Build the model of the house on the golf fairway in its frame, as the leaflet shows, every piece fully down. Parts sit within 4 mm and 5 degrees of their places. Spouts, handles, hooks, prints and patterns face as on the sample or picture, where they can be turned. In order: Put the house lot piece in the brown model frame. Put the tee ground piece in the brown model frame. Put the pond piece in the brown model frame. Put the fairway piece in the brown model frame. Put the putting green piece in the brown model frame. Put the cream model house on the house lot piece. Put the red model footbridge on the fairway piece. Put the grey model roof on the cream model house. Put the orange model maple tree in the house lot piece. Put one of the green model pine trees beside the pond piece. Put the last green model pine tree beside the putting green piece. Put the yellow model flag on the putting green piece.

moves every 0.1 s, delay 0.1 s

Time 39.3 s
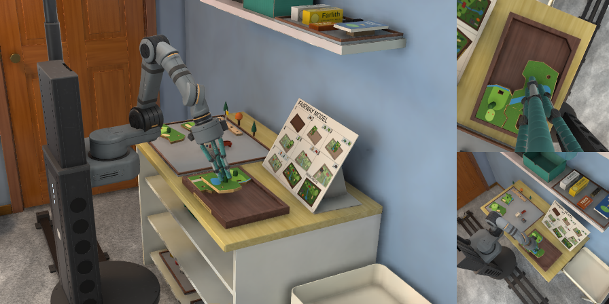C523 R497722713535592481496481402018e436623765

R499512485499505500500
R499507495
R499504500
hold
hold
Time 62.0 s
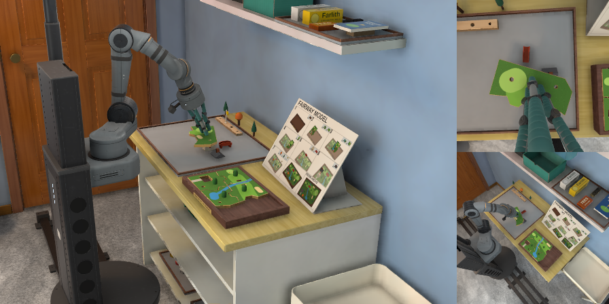C523 R478718813533592523587481454018e403621796

R530500448500516500500
R528500447499515500500
R527500447499515499500
R525499447499516499500
R523499446499516500500
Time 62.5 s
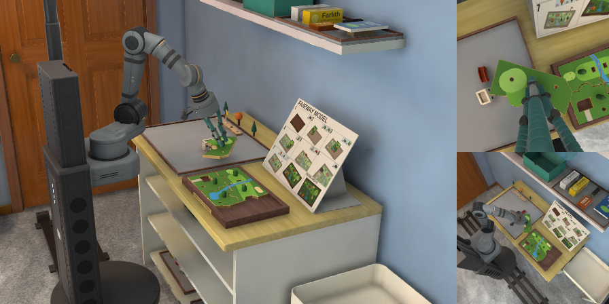C523 R495718785538592513570481431018e418621790

R522500446500515500500
R520500446500515499500
R518499446499516499500
R517499446499516500500
R516500445499515500500
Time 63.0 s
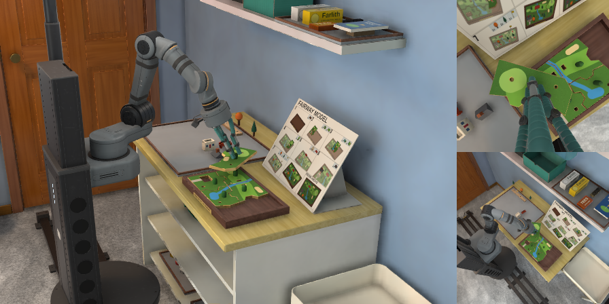C523 R507718755540592501546481413018e431623779

R514500444500515499500
R512499444500515499500
R510499444499515500500
R509500444499516500500e518512475
R508501444499516499500
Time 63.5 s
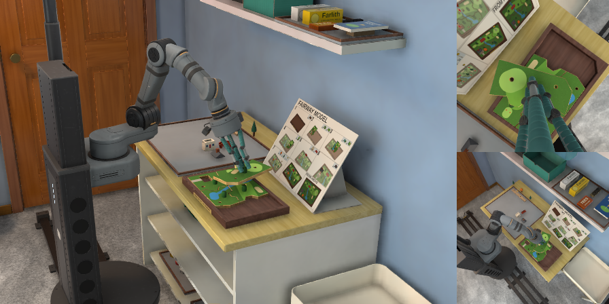C523 R515718721537592488517481403018e445628762

R505503445499515499500
R504507448499513499500
R503512458500511499500
R502514470500508500500
R501514483499505500500
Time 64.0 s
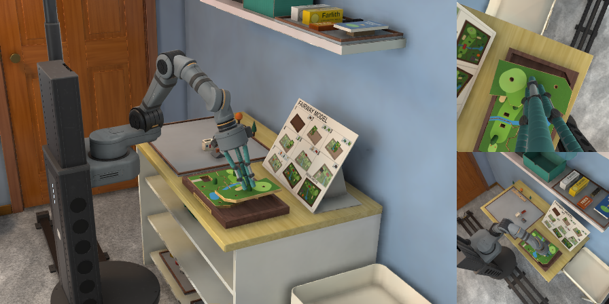C523 R518722695534592480492481402018e453635747

R500512493
R499507499
R500503500
R500501500
hold
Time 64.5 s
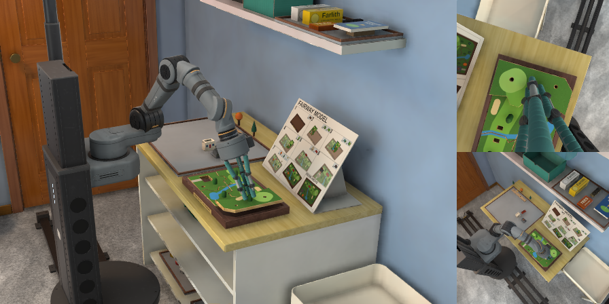C523 R518727691533592478490480403018e455636746

hold
hold
R500500500
R501502500501500499500
R501504500
R500505500500500499500
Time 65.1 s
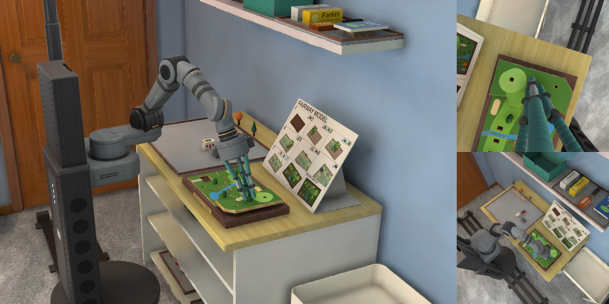C523 R518727691534592478490481402018e455637745

R500504501
R500504501
R500505500
R500505500
R499505500
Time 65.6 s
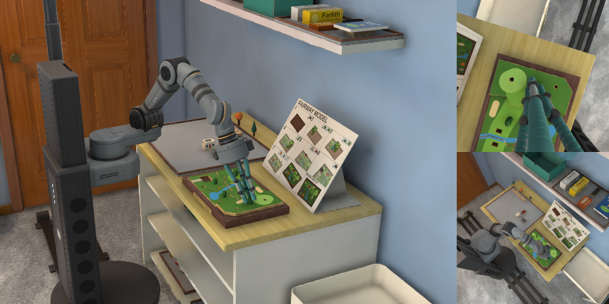C523 R518730691534591478489481402018e455637745

R499505500
R500504500
R500502500
hold
hold
